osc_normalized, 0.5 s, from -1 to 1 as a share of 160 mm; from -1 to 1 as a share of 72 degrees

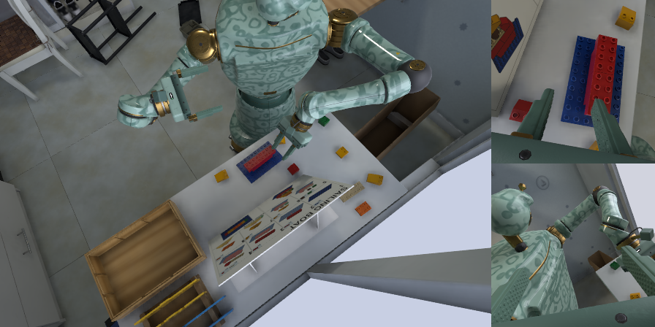R 428 -209 355, -26 96 -11, 94 22 -27, 110. L 519 -19 81, 31 -50 -81, -86 -52 -1, 46. Base. Camera 897 -127 942, -38 -2 -93, 11 99 -7

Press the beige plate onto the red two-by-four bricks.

[0.000, 0.000, 0.000, 0.000, 0.000, 0.000, -1.00, 0.277, 0.792, -0.081, -0.005, 0.006, -0.027, 0.17, 0.000, 0.000, 0.000]
